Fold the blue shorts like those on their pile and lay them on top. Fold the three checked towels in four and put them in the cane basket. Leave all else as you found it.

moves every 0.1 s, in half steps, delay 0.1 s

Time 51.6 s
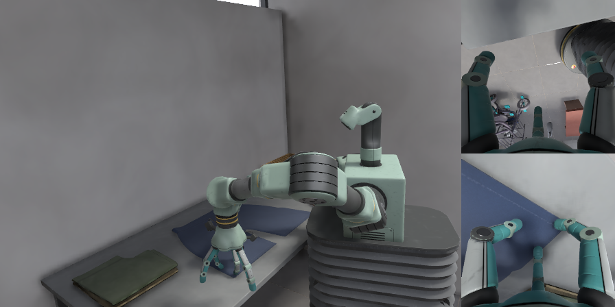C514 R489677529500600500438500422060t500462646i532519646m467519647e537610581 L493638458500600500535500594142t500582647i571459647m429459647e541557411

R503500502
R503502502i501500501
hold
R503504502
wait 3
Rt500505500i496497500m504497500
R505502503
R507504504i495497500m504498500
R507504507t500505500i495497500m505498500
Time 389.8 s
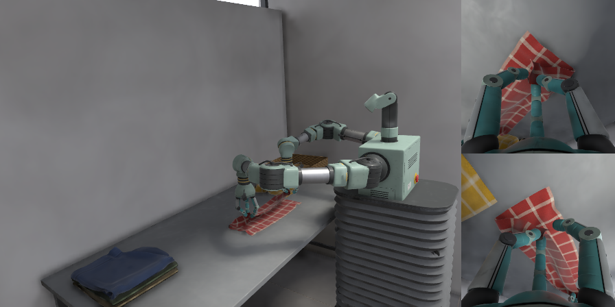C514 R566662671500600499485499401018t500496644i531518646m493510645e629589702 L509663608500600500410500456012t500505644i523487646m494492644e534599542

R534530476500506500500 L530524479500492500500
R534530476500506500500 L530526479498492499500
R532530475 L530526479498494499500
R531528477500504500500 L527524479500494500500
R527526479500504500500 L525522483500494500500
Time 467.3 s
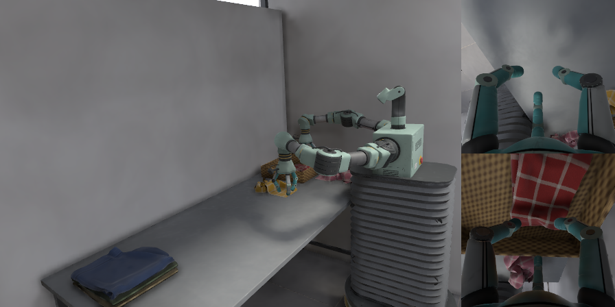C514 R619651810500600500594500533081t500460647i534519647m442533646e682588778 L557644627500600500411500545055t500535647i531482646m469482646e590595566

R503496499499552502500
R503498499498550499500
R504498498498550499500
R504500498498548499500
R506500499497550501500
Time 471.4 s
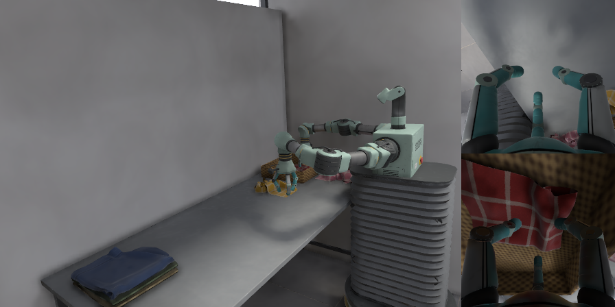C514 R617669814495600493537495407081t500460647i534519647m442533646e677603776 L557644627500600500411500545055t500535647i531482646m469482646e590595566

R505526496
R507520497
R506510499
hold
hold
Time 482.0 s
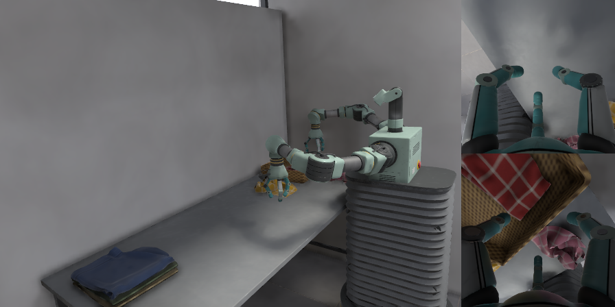C514 R634642800500600500588500452107t500442647i552529646m442533646e698580770 L544644609500600500411500545055t500535647i531482646m469482646e577595547

R528498534 B499518500
R528498534 B499517500
R526498533 B499516500
R526498533 B499516500
R523500531 B499515500
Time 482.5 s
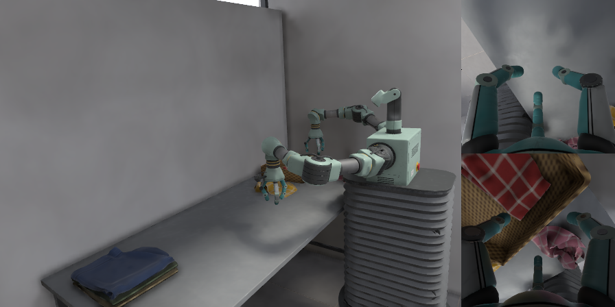C514 R634642800500600500588500452107t500442647i552529646m442533646e695581763 L539644602500600500411500545055t500535647i531482646m469482646e572595540

R521498527 B499514500
R520498524 B499512500
R519498522 B499511500
R518498521 B499510500
R517498518 B499509500
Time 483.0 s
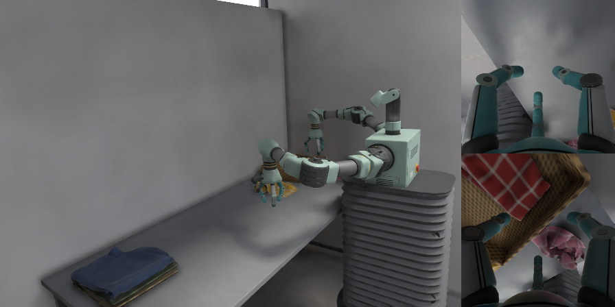C514 R634642800500600500588500453107t500442647i552529646m442533646e692582759 L536644597500600500411500545055t500535647i531482646m469482646e569595535

R513498513 B500507500
R511496509 B500505500
R509498508 B500503500
hold
hold
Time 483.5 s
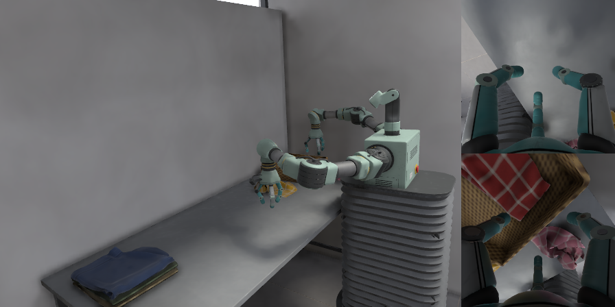C514 R634642800500600500588500452107t500442647i552529646m442533646e690582757 L534644595500600500411500545055t500535647i531482646m469482646e567595533

hold
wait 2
Rt500499500i498500500m501499500
R508498495500496500500t500507500i491496500m509495500
R514498490500490500500t500510500i489494500m511494500
R523498486501482498500t500508500i489494500m511494500
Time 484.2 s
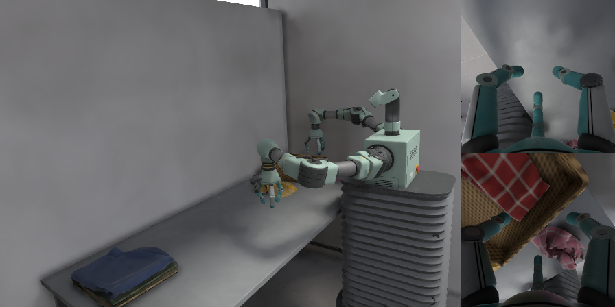C514 R634642800500600500588500453097t500446647i547527646m447531646e691582757 L535644595500600500411500545055t500535647i531482646m469482646e567595533

R529498480501476498500t500504500i490494500m511494500
R538500474501468498500t500502500i490494500m511494500
R543502468501462498500t500503500i491495500m510494500
R548504464502458497500t500511500i496497500m510494500
R551504464502456497500t500512500i497498500m504497500
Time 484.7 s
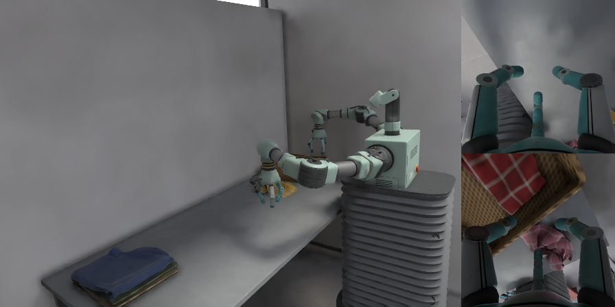C514 R641643796501600501596499471069t500454647i532519646m463522646e702580758 L535644595500600500411500545055t500535647i531482646m469482646e567595533

R551506464502454497500t500505500m504497500
R551506464502452497500t500501500m501499500
R551508464502452497500t500507498i491495498m509495498
R551508464500452496500t500503500i499500500m503499500
R550508465500454496500t500507498i493496498m508496498e551516501
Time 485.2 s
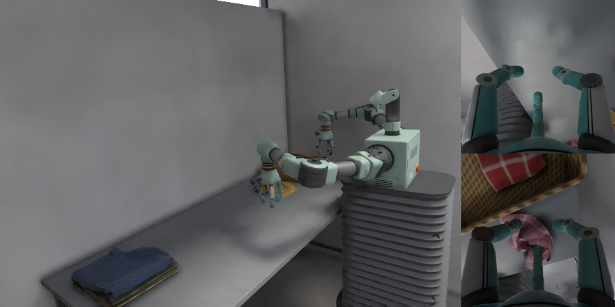C514 R651644789503600504600497504050t500466646i527515646m471517646e715580758 L535644595500600500411500545055t500535647i531482646m469482646e567595533

R547508466500454496500t500499501i504502501m498501501
R546510468500454496500
R543510468499452497500t500497501
R543512468498452496500
R543514468498452496500e542524498
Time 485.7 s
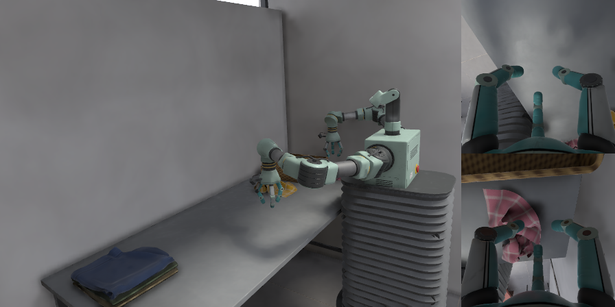C514 R660647783504600505593494536053t500465647i530517647m470517646e726583758 L535644595500600500411500545055t500535647i531482646m469482646e567595533

R546518468499454494500e542528498
R547522466500454496500
R547526466500454496500
R548530464499456497500
R546536468499462497500e542536493
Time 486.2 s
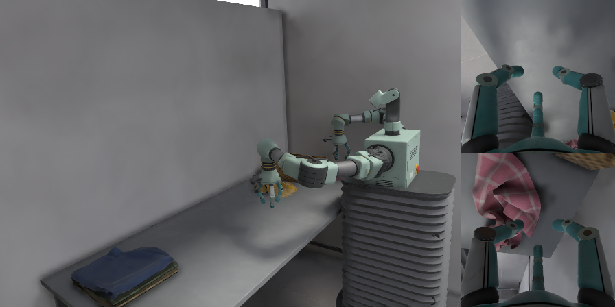C514 R669651776505600507576492564054t500465647i530517647m470517647e736588756 L535643595500600500411500545055t500535647i531482646m469482646e567595534

R542540470499470497500e539540494
R536540476499478497500e529534495
R529538480498484499500
R517524487
hold
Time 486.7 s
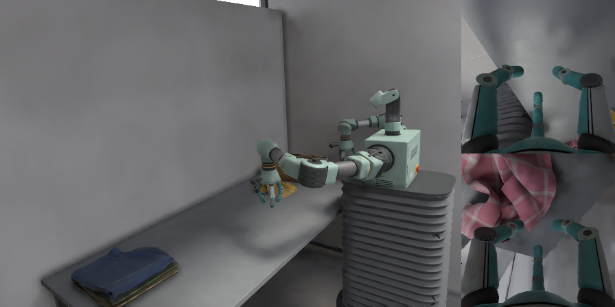C514 R676659771505600507563491577054t500465647i530517647m470517647e743595755 L535644595500600500411500545055t500535647i531482646m469482646e567595534

hold
hold
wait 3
R503498499501504498500
R502500501503506499500
R500500500503510499500
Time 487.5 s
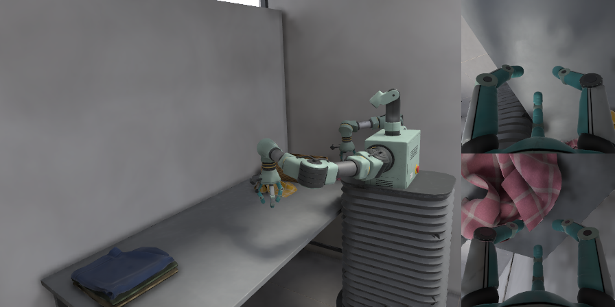C514 R677660771506600507563491577054t500465647i530517647m470517647e743595755 L535643595500600500411500545055t500535647i531482646m469482646e567595534

R499502502503512499500
R499502502503514499500
R499504502503514499500
R499506502502514501500
R499508502502514501500
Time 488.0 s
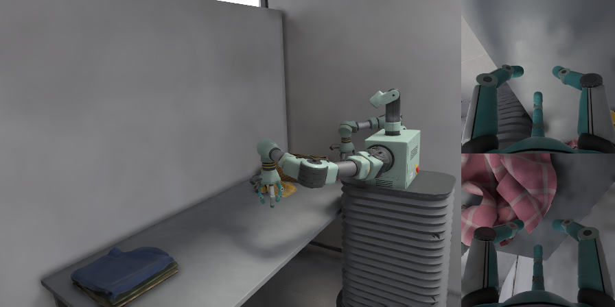C514 R676661771507599508570489571054t500465647i530517647m470517647e742595755 L535644595500600500411500545055t500535647i531482646m469482646e567595534

R499508502503514499500
R499510502503516499500
R500510500504516500500
R500514500504516500500
R500516500502514501500
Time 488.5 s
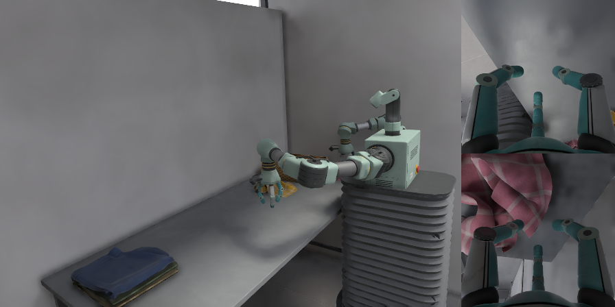C514 R676664772508599509577488563054t500465647i530517647m470517647e741596756 L535644595500600500411500545055t500535647i531482646m469482646e567595534

R500520500502514501500
R500524500502514501500
R500528500502514501500
R498530499502512501500
R498526499502510501500
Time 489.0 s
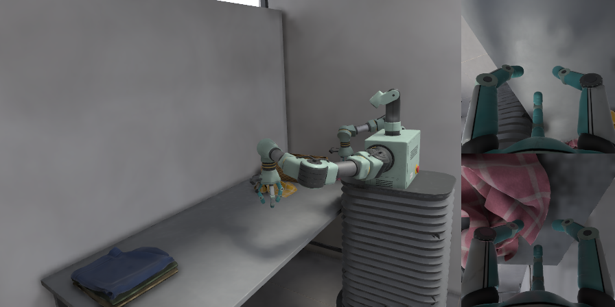C514 R675669772508599510583488555054t500465647i530517647m470517647e739597757 L535644595500600500411500545055t500535647i531482646m469482646e567595534

R500520500502508501500
hold
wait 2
R501498498
hold
hold
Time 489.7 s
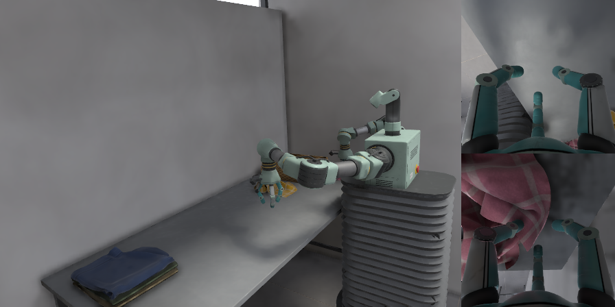C514 R675672772508599510585488552054t500465647i530517647m470517647e739598757 L535644595500600500411500545055t500535647i531482646m469482646e567595534

hold
hold
R501498498
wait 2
Rt500505500i496498500m504498500
R499498497
Rt500505500i496498500m504498500
Rt500505500i496498500m504498500
Rt500505500i496498500m504498500
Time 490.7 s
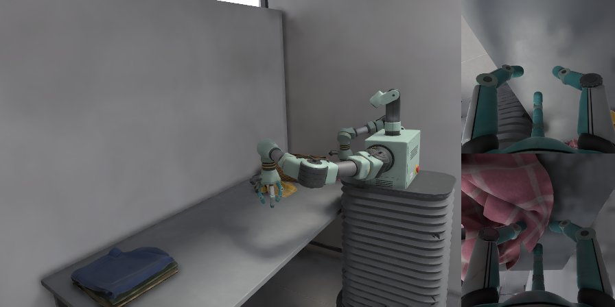C514 R675672772508599510585488552043t500471647i526515647m474515647e738598757 L535644595500600500411500545055t500535647i531482646m469482646e567595534

Rt500505500i496497500m504498500
Rt500505500i496497500m504497500
Rt500505500i496497500m504497500
Rt500505500i496498500m504497500
Rt500505500i496498500m504498500
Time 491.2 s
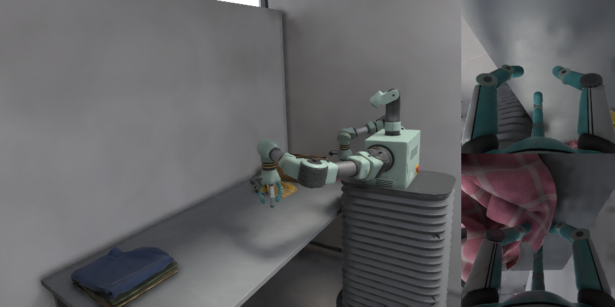C514 R675672772508599510585488552028t500479647i520511647m480511647e738598757 L535644595500600500411500545055t500535647i531482646m469482646e567595534

Rt500505500i495498500m504498500
Rt500505500i496498500m504498500
Rt500505500i495497500m504498500
Rt500505500i496497500m505498500
Rt500505500i495497500m505497500
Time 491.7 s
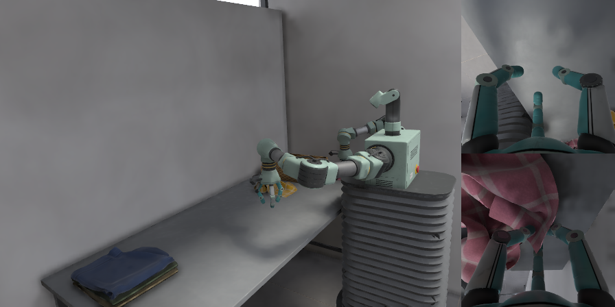C514 R675672772508599510585488552014t500487647i513508647m486508647e738598757 L535644595500600500411500545055t500535647i531482646m469482646e567595534

Rt500505500i495497500m505497500
Rt500505500i495497500m505497500
Rt500506500i495497500m505497500
Rt500506500i495497500m505497500
Rt500507499i493496499m506496499
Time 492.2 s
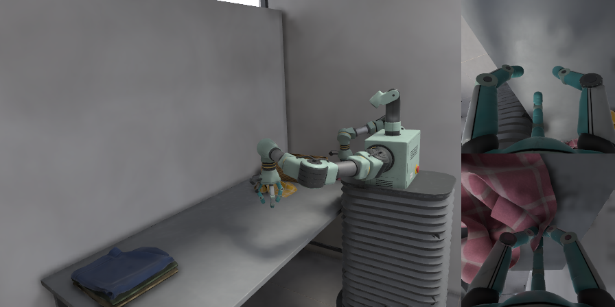C514 R675672772508599510585488552004t500492649i509506649m491506648e738598757 L535644595500600500411500545055t500535647i531482646m469482646e567595534

Rt500503498i492495498m507495498
Rt500512494i487492492m512492493
Rt500525485i472483478m528484479
Rt500536474i461477460m538477462
Rt500538470i459475454m540475456
Rm535475459
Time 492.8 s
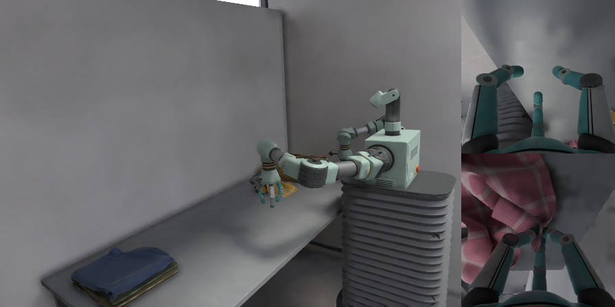C514 R675672772508599510585488552000t500495648i506507648m498506646e738598757 L535643595500600500411500545055t500535647i531482646m469482646e567595534

R500498496t500536471i460473455
hold
hold
R499498497
hold
Rm534476460
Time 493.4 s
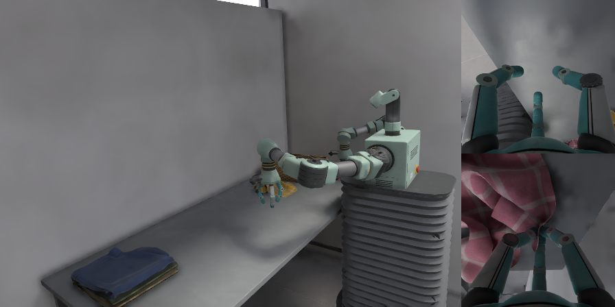C514 R675672771508599510585488552000t500495648i507506649m499505646e738598757 L535643595500600500411500545055t500535647i531482646m469482646e567595534

R499498497
Rm534476461
R499498497
hold
R499498497
hold
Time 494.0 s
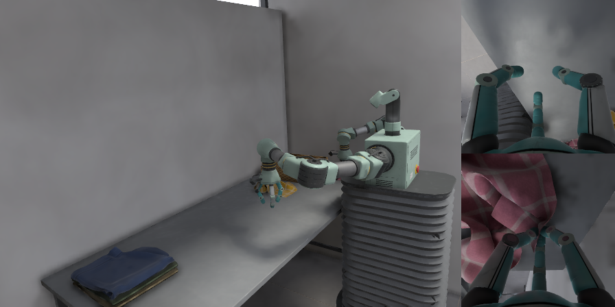C514 R674672771508599510585488552000t500495648i508505649m499505645e738598757 L535644595500600500411500545055t500535647i531482646m469482646e567595534

R499498497
hold
hold
R499498497
hold
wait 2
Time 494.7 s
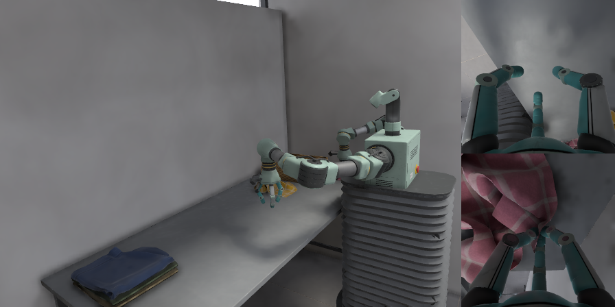C514 R674672771508599510585488552000t500495648i508505649m499505645e737598757 L535644595500600500411500545055t500535647i531482646m469482646e567595534

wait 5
R501490498
R499482497
R497474493499502502500
R495466492
R495458490499504502500
R493450489
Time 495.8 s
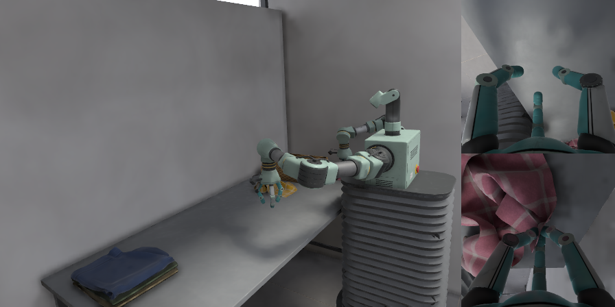C514 R673669770508599510585489551000t500495648i508505649m499505645e738597757 L535644595500600500411500545055t500535647i531482646m469482646e567595534

R490444486500504500500
R486438484500504500500
R484432480499506502500
R482424479499508502500
R480420476499512502500e479458499
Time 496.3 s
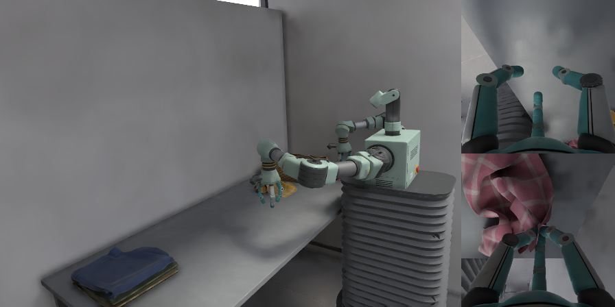C514 R670657767507599509587489549000t500495648i508505649m499505645e736592757 L535644595500600500411500545055t500535647i531482646m469482646e567595534

R476418473498514503500
R474416470498516503500
R472418469498516503500
R474418467498516503500
R471418468498516503500
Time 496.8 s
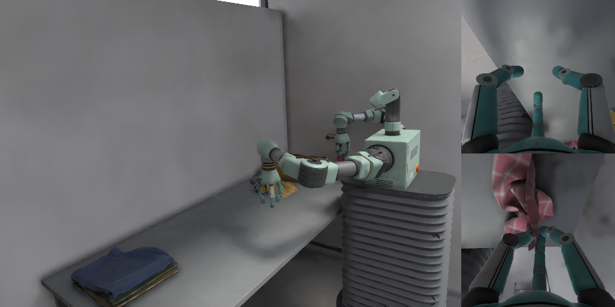C514 R665641762506600508591492540000t500495648i508505649m499505645e732584756 L535644595500600500411500545055t500535647i531482646m469482646e567595534

R472418466496516502500
R470418465498516503500
R471420463496518502500
R473420464498518503500
R473420464498520503500
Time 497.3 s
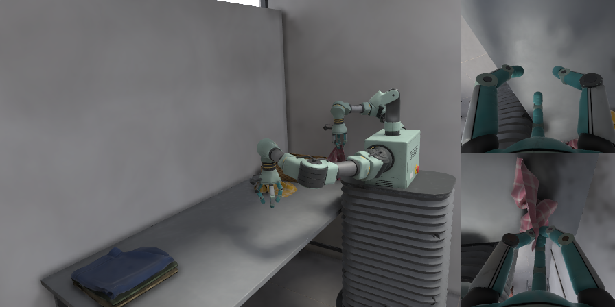C514 R659625755505600505595494529000t500495647i508505649m499506645e725575755 L535644595500600500411500545055t500535647i531482646m469482646e567595534

R473420464498520503500t500535472
R472420461498520503500
R472420461496520502500
R472422461496520502500
R471422460496520502500m533476462
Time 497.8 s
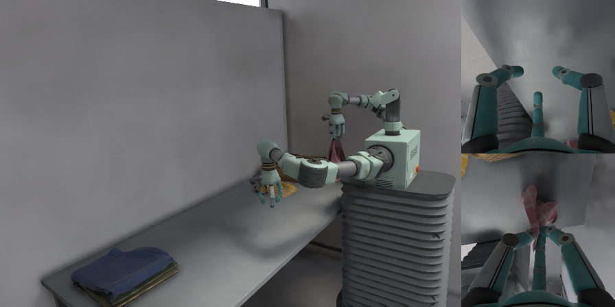C514 R653609747503600503599496516000t500495647i508505649m500505645e718566752 L535644595500600500411500545055t500535647i531482646m469482646e567595534

R471422460498520503500
R472422459498520503500
R471422460497520505500
R472424459497520505500
R470424458498520503500
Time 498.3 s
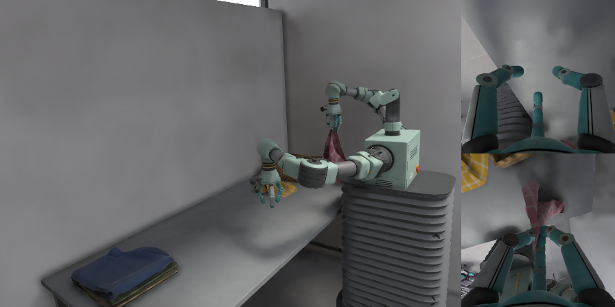C514 R646594739501600501600499502000t500495647i508505649m500505645e711557748 L535644595500600500411500545055t500535647i531482646m469482646e567595534

R470426458499522502500
R470426458497522501500
R468426457499524502500
R468426457499524502500
R468428457500524500500
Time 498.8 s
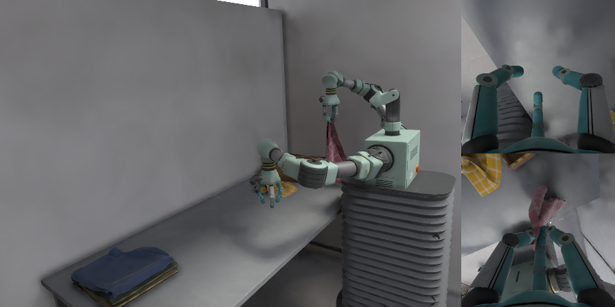C514 R640579731500600500599500487000t500495647i508505649m500505645e703547740 L535644595500600500411500545055t500535647i531482646m469482646e567595534

R468430457500522500500
R470432458500522500500
R472436459500520500500
R474440462500520500500
R476448466500518500500
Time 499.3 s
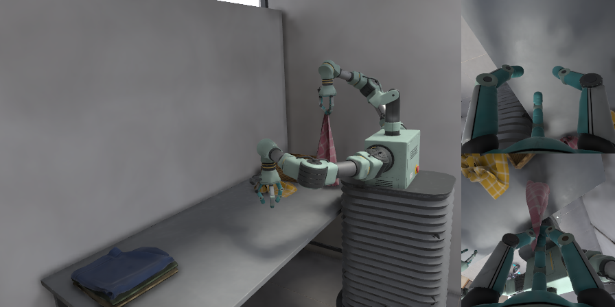C514 R633566722500600499596500472000t500495647i508505649m500505645e695537729 L535644595500600500411500545055t500535647i531482646m469482646e567595534

R480454471500516500500
R483460475502512501500
R486466477502510501500
R490472482501508503500
R492478486499508502500
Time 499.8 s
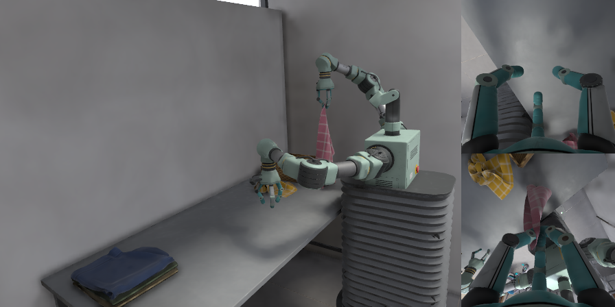C514 R628558716500600500593500463000t500495647i508505649m500505645e690532720 L535644595500600500411500545055t500535647i531482646m469482646e567595534

hold
hold
hold
hold
hold
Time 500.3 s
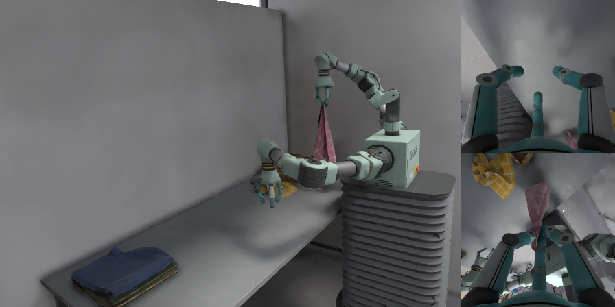C514 R627556715500600499592500460000t500495647i508505649m500505645e689531719 L535644595500600500411500545055t500535647i531482646m469482646e567595534

hold
R506498501
hold
hold
hold
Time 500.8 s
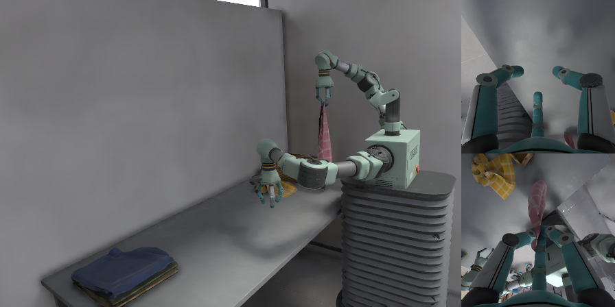C514 R627556715500600499592500460000t500495647i508505649m500505645e689531719 L535644595500600500411500545055t500535647i531482646m469482646e567595534

hold
hold
hold
hold
hold
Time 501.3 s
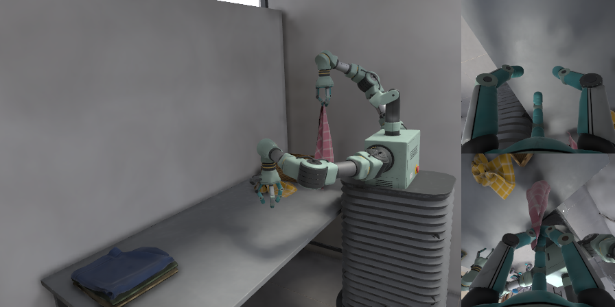C514 R627556715500600499592500460000t500495647i508505649m500505645e689531719 L535644595500600500411500545055t500535647i531482646m469482646e567595534

hold
hold
hold
hold
hold
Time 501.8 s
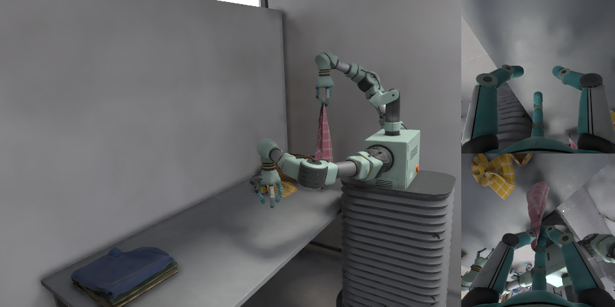C514 R627556715500600499592500460000t500495647i508505649m500505645e689531719 L535644595500600500411500545055t500535647i531482646m469482646e567595534

hold
hold
hold
hold
hold
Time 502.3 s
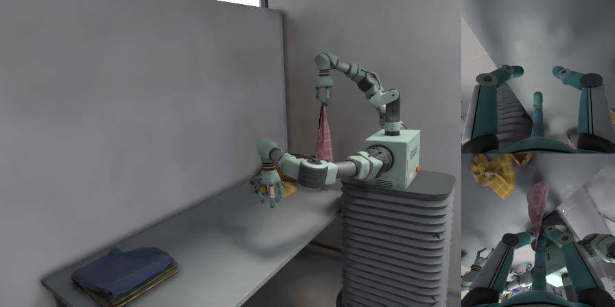C514 R627556715500600499592500460000t500495647i508505649m500505645e689531719 L535644595500600500411500545055t500535647i531482646m469482646e567595534

hold
B499506500
B496519500
B492534500
B489546500
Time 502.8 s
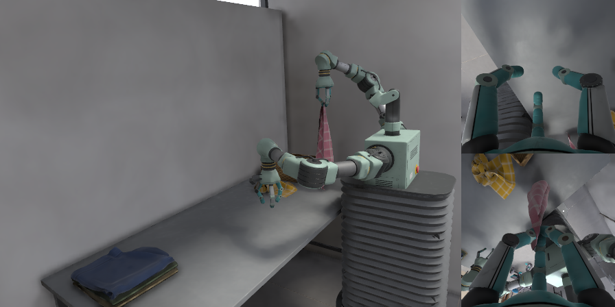C514 R626556714499600499592500460000t500495647i508505649m500505645e686531713 L533643593500600499411500546055t500535647i531482646m469482646e564595528

B487553500
B487554500
B489548500
B492537500
B495521500
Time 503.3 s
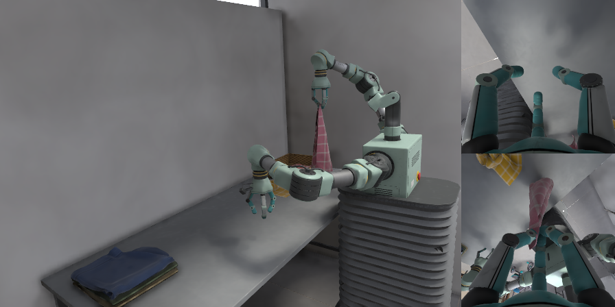C514 R614555687500600500592500460000t500495647i508505649m500505645e676531691 L521644567500600501411500545055t500535647i531482646m469482646e554595506

hold
hold
hold
hold
hold
